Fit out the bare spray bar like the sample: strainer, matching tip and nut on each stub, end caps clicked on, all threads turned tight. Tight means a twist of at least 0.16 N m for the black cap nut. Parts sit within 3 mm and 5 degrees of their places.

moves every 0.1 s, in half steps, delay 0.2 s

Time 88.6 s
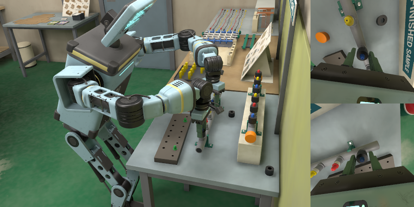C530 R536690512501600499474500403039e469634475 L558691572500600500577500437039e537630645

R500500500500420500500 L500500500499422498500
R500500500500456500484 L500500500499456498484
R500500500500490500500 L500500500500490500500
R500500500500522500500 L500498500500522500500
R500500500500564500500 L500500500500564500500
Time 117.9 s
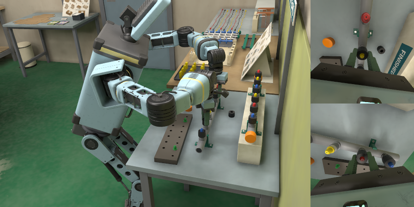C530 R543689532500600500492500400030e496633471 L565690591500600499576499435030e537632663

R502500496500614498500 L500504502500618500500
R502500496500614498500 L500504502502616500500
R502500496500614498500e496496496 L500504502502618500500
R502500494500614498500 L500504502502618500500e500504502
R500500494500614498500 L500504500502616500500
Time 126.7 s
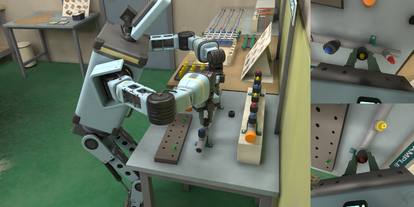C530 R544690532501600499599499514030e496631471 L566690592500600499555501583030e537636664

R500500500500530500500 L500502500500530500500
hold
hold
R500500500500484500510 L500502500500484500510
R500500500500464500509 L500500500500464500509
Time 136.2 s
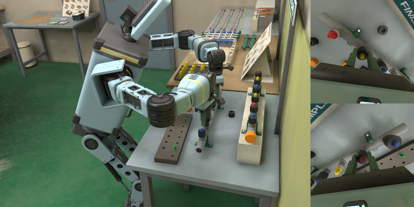C530 R544691532501600500433500426030e496633471 L566691592500600499501499400030e537635663

R500500498500608500490e500498500 L500500500502602500500
R500500498500606500500 L500500500502602498500
R500500498500608498500 L500500500502604498500e500496498
R500500498500606498500 L500500500502602500500
R500500498500608498500e498492500 L500500500502602500500
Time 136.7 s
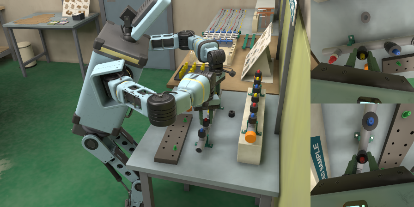C530 R544691532500600499401500514030e496633471 L566691592500600499420500440030e537635663

R500500498500608498500 L500500500500602498500
R500500498500606498500 L500500500500602498500
R500500498500606498500 L500500500500602498500
R500500498500606498500e498496498 L500500500500602500500e502498500
R500500498500606498500 L500500500500602498500
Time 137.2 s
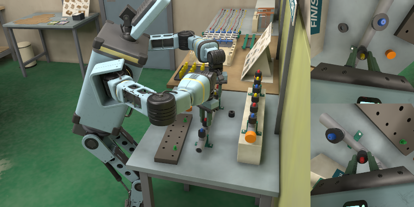C530 R544691532500600500459500591030e496632471 L566691592500600499405501532030e537637663

R500500498500604498500 L500500500500600498500
R500500498500594500500 L500500500500592500500
R500500498500582500500e498494500 L500500500500582500500e500496500
R500500498500574498500 L500500500500574500500
R500500498500568498500 L500500500500570500500
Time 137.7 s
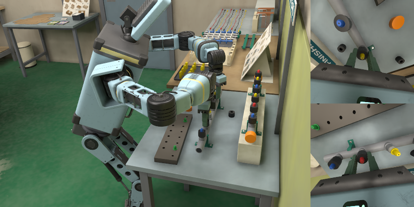C530 R544691532500600500550500587030e496632471 L566691592500600499467501594030e537636663

R500500498500564500500 L498500500500564500500
R500500498500558500500 L500500500500556500500
R498500498500550500500 L498500500500552500500
R498500500500542500500 L498500500500546500500e500494500
R498500500500528500500 L498500500500528500500
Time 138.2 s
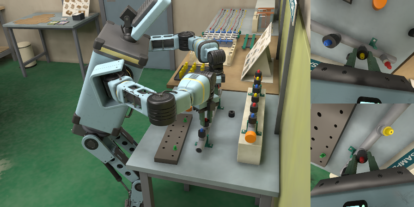C530 R544691532501600499589500546029e496632471 L566691592500600499524501597031e537637663

R500500500500514500500 L500500500
hold
hold
R500500498500504500516 L500500500500502500516
hold
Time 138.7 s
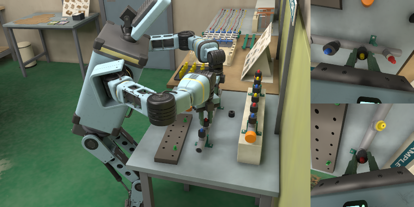C530 R544691532501600499595499532029e496632471 L566691592500600499539500592030e537636663

hold
hold
R500484502 L500484500
R500458502e498480500 L500456500
R506438510500478500500e506468508 L496440516500480500500
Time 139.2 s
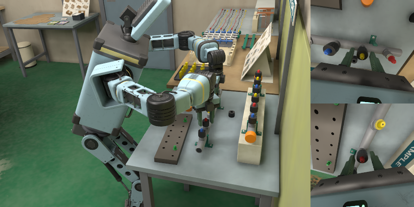C530 R544691532501600499595500530045e496632471 L566691592500600499540500592046e537636663

R520432524500442500500e522470520 L487444544500444500500
R534444538500414500506e540476535 L479462566500414500506
R541468547498400502500e549486541 L477494578500400500500
R543486549500396502500e549494543 L477516578500394500500
R543498547500394500500e547498545 L477526572500390502500
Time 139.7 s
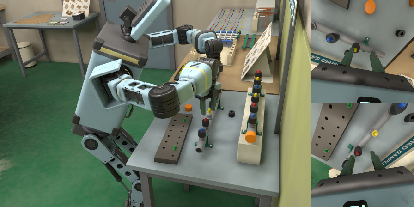C530 R549676538501600499571500571051e503625478 L562678602501600499494501600052e536629677

R541502546500392498500 L477530568500388502500
R539506546500388500500 L479534568500386500500
R537512544500390500500 L479536566500386500500e479514564
R537514542500390500500 L479540566500386500500e475510564
R534516538500390500500 L479546564500390500500e473516562
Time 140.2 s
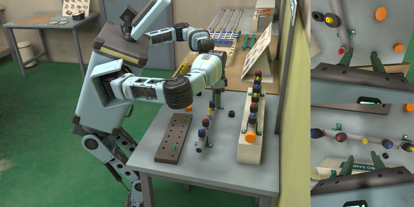C530 R560676551500600499476501597051e515626490 L556686622501600499410501544052e531633697

R534518538500390500500 L481552564500394502500e471524560
R534522540500392500500 L483552558500410502500e473526550
R534522540500390500500 L487544542500434500500e478522536
R532526538500390500500 L490532526500460500500e486514520
R532530536500390500500 L496516510
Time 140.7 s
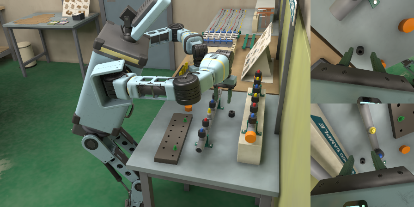C530 R570681562500600499404500529051e523630502 L551699639501600500412500453052e524638711

R532534536500390500500 L500504502500496500500
R530540536500390500500
R530546536500390500500
R530552534500394500500
R526556530500404500500
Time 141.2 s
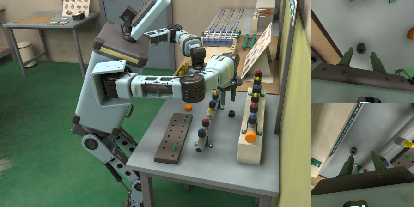C530 R579690572500600499427500432051e529636515 L550703641501600500418500442052e523639713

R520548522500426498500
R510534512500452498500
R504516504500478500500
R502504502500494500500
hold
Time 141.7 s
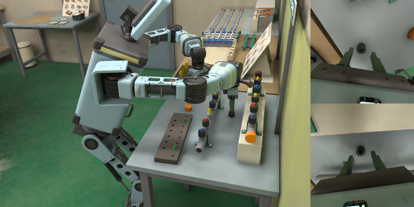C530 R584702578501600499487500401051e531642522 L550702641501600500418500443052e523639713

hold
R500516502 L502518502
R502534502 L502536504
R502538502 L502540504
R500530502 L502532502
